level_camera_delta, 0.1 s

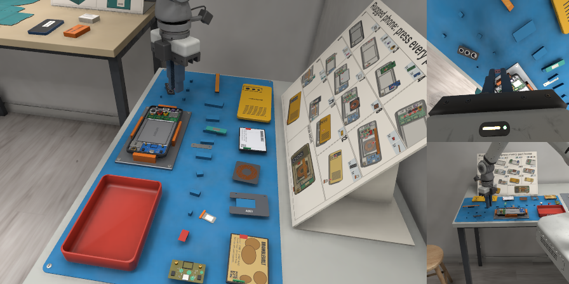R -70 349 629, 0 100 0, 74 0 -67, 11. Camera 407, 3 64 77, 100 -5 0

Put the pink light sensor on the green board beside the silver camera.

R475500458500464500497
